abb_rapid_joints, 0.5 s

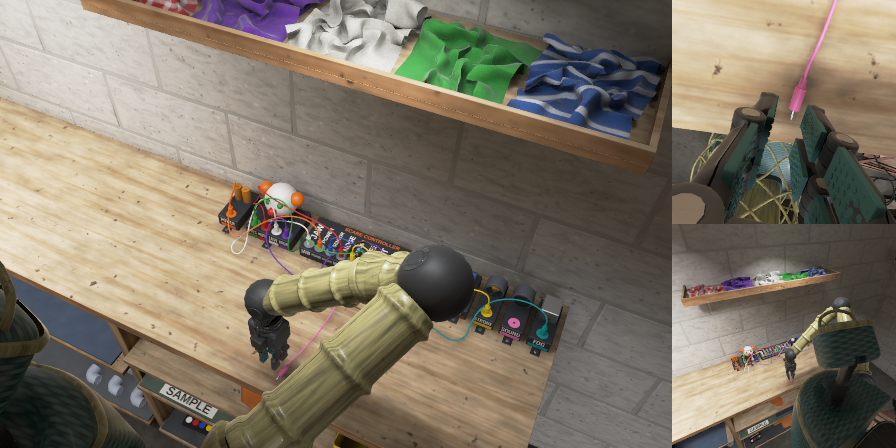R joints 122 35 36 130 90 47 98, 547 -153 932, 1 1 -100, -27 -96 -1, 22. Torso joints 733. Camera -117 -545 2249, 63 22 -75, 33 -95 0
MoveAbsJ [121.8,34.8,35.7,129.5,90.0,47.4,97.8], vmax, fine, tool0;
g_MoveTo 22.4;
Set_torso [732.7];

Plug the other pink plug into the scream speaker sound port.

MoveAbsJ [117.2,34.5,33.5,125.3,86.2,44.8,96.8], vmax, fine, tool0;
